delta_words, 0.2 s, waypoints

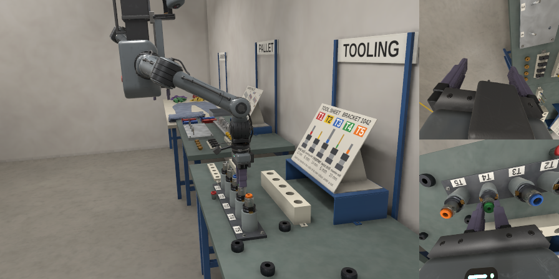R 96 476 1188, 0 100 0, -17 0 99, 24. L -352 281 2351, 0 100 0, 97 0 -26, 94. Base. Camera 1446, -1 25 97, 100 5 0

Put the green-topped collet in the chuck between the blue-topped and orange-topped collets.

R down 4 tipaway 0 close 24 L right 0 B500500500
